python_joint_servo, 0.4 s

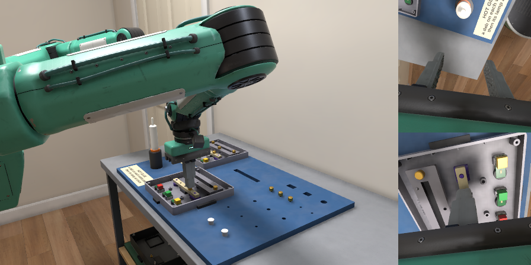R joints 103 21 -117 106 -84 66 -10, 515 -42 54, 1 0 -100, -100 -3 -1, 0. L joints 100 58 -87 117 100 -97 -20, 495 269 221, 0 -1 -100, -99 -17 0, 60. Torso joints 578. Base. Camera 156 -785 438, 45 85 -28, 87 -48 -5
right.servo_j([1.791, 0.362, -2.034, 1.852, -1.473, 1.145, -0.179])
right.gripper.move(0.000)
left.servo_j([1.744, 1.011, -1.524, 2.049, 1.744, -1.695, -0.353])
left.gripper.move(0.060)
torso.move(0.578)
base.move(0.000, 0.000, 0.000)

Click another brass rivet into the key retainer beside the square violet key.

right.servo_j([1.812, 0.381, -2.019, 1.864, -1.456, 1.165, -0.190])
right.gripper.move(0.026)
left.servo_j([1.749, 1.013, -1.520, 2.055, 1.748, -1.698, -0.349])
torso.move(0.577)
base.move(0.000, 0.000, 0.001)
